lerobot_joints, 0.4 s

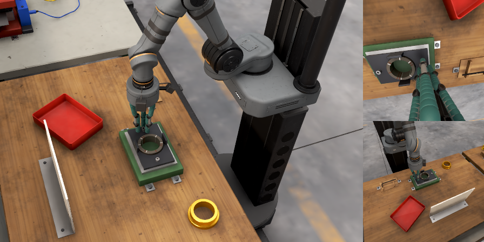R joints -17 13 20 132 -8 32 -41, 481 65 70, 0 0 -100, 59 -81 0, 20. Torso joints 780. Base. Camera 820 1041 1209, -30 -61 -73, -92 38 6
{"j1.pos": -17.1, "j2.pos": 13.4, "j3.pos": 20.3, "j4.pos": 131.9, "j5.pos": -7.8, "j6.pos": 32.2, "j7.pos": -40.9, "grip.pos": 16, "t1.pos": 780.4, "forward.pos": 0.0, "left.pos": 0.0, "turn_left.pos": 0.0}

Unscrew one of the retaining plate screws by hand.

{"j1.pos": -25.0, "j2.pos": 25.2, "j3.pos": 21.3, "j4.pos": 130.0, "j5.pos": -8.8, "j6.pos": 33.4, "j7.pos": 7.7, "grip.pos": 16, "t1.pos": 780.4, "forward.pos": 0.1, "left.pos": 0.0, "turn_left.pos": 0.0}
